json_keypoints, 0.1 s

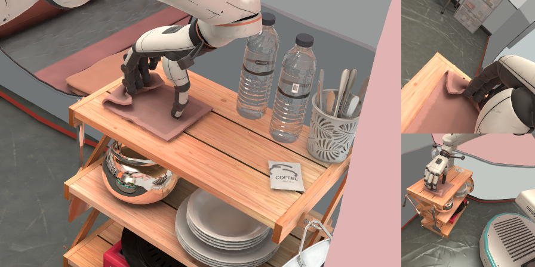R 510 548 528, -2 11 -99, -71 70 10, 89, tips 21 10 176, 30 120 178, 6 121 178, -18 121 173, -40 125 155. Camera 361 -549 1273, 18 78 -60, 98 -15 10
{"arm": {"points": [512.9, 534.9, 646.8, 548.8, 510.5, 522.4, 471.2, 586.3, 532.9], "thumb": [21.2, 9.9, 176.4], "index": [30.0, 119.6, 178.0], "middle": [5.5, 120.8, 177.9], "ring": [-17.9, 120.7, 172.9], "little": [-39.6, 124.8, 155.2]}}

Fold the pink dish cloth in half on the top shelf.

{"arm": {"points": [502.5, 544.9, 644.7, 551.9, 506.8, 519.5, 449.4, 606.9, 531.1], "thumb": [22.2, -12.1, 174.4], "index": [30.0, 133.6, 178.0], "middle": [5.5, 136.8, 177.9], "ring": [-17.9, 133.7, 172.9], "little": [-39.7, 134.8, 152.2]}}
